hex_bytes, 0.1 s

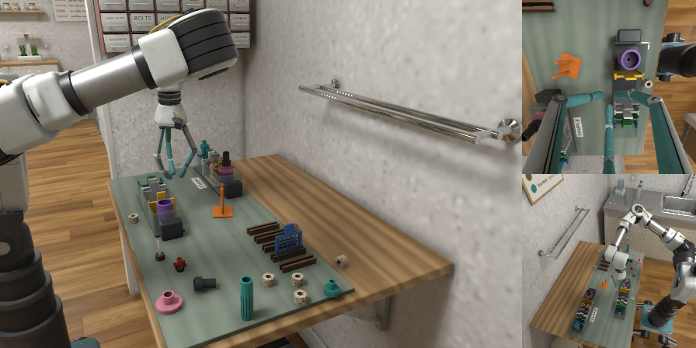R -242 413 1022, -3 100 5, -100 -3 8, 22, tips 0 -17 200, 15 9 200, -15 8 200. Base. Camera 1332, 0 38 93, 100 0 0

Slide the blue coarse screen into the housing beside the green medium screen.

8A16FC7F47FC80A7FDE06800800800800800800800800800800800800
